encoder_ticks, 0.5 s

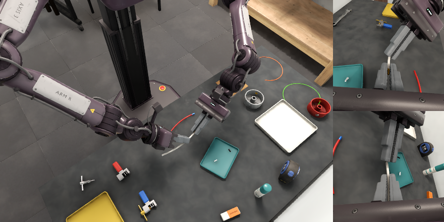R joints 73 53 -121 92 5 11 -162, 534 -125 89, 41 71 -58, 79 5 62, 4. L joints 38 22 -56 72 -46 3 -154, 531 -74 97, 15 -82 -55, -98 -17 0, 5. Torso joints 824. Camera 768 -350 829, -42 28 -86, 59 81 -3
2878,2646,673,3090,2103,2174,208,4,2486,2297,1407,2862,1526,2080,300,5,824

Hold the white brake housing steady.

2878,2646,672,3090,2103,2174,208,0,2477,2324,1413,2882,1522,2090,300,0,824
